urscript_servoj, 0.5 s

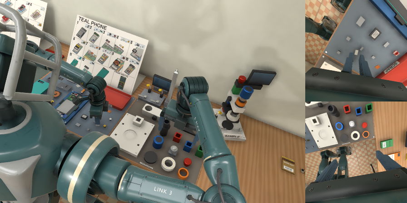R joints 5 106 18 122 -64 100 -144, 309 -368 1052, 0 0 -100, 0 -100 0, 110. L joints 86 15 -100 101 -96 80 22, 386 -6 821, 0 0 -100, 91 41 0, 18. Torso joints 332. Base. Camera -194 -404 1675, 68 19 -71, 40 -91 14
servoj([0.0881, 1.8444, 0.3116, 2.1268, -1.1209, 1.7505, -2.5138]) # right
rq_move(0) # right
servoj([1.4967, 0.2584, -1.7372, 1.7683, -1.6755, 1.3991, 0.3785]) # left
rq_move(213) # left
set_torso([0.332])
set_base([0.000, 0.000, 0.0000])

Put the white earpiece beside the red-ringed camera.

servoj([1.4600, 0.2518, -1.7651, 1.7464, -1.7148, 1.3676, 0.3728]) # left
